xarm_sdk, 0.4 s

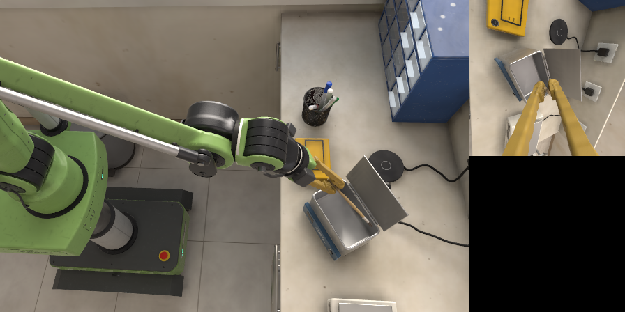R 826 -54 221, 60 2 -80, 73 39 56, 5. Camera 672 -348 1000, -8 42 -90, 100 6 -7
arm.set_servo_cartesian([826.1, -53.8, 221.4, 145.0, 12.8, 109.2])
arm.set_gripper_position(45)

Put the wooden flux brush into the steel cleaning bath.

arm.set_servo_cartesian([827.5, -53.6, 206.9, 145.0, 12.7, 109.2])
arm.set_gripper_position(0)
